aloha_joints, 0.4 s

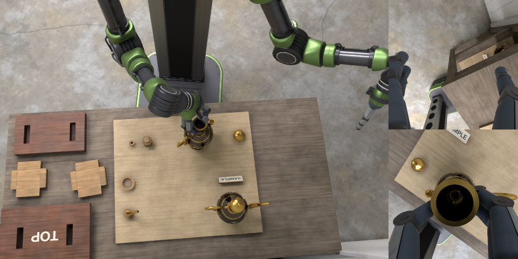R joints -33 10 117 48 -110 89, 422 109 193, 26 29 -92, 75 -66 0, 17, tips 0 -16 144, 12 18 146, -12 18 146. L joints 73 23 95 44 -110 98, 304 701 162, 5 12 -99, 91 -42 0, 126, tips 0 75 145, 12 -74 147, -12 -74 147. Torso joints 666. Base. Camera 769 84 1388, -27 1 -96, -7 100 3
[1.275, 0.406, 1.652, 0.766, -1.926, 1.707, 1.00, 0.000, 0.075, 0.145, 0.012, -0.074, 0.147, -0.012, -0.074, 0.147, -0.573, 0.176, 2.035, 0.833, -1.913, 1.561, 0.14, 0.000, -0.016, 0.144, 0.012, 0.018, 0.146, -0.012, 0.018, 0.146, 0.666, 0.000, 0.000, 0.000]

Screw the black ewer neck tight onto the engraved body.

[1.273, 0.408, 1.648, 0.764, -1.923, 1.707, 1.00, 0.000, 0.075, 0.145, 0.012, -0.074, 0.147, -0.012, -0.074, 0.147, -0.605, 0.126, 2.068, 0.736, -1.767, 1.686, 0.02, 0.000, 0.023, 0.116, 0.012, -0.016, 0.127, -0.012, -0.016, 0.128, 0.666, 0.000, 0.000, 0.000]
